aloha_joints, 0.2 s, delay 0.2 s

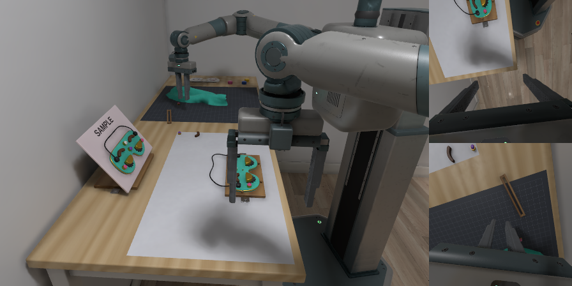R joints 110 65 -117 97 -82 81 -24, 576 -482 82, -1 2 -100, 79 -61 -2, 28. L joints 125 74 -113 121 -77 94 -57, 457 423 183, 0 0 -100, -97 24 0, 128. Torso joints 621. Base. Camera 621 823 516, -13 -88 -47, -99 15 0
[2.182, 1.288, -1.974, 2.119, -1.336, 1.646, -1.003, 1.00, 1.923, 1.143, -2.042, 1.686, -1.427, 1.406, -0.420, 0.22, 0.621, 0.000, 0.000, 0.000]

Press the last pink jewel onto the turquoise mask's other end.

[2.182, 1.288, -1.975, 2.119, -1.337, 1.646, -1.004, 1.00, 1.820, 1.156, -2.038, 1.355, -1.413, 1.358, -0.683, 0.22, 0.621, 0.000, 0.000, 0.000]
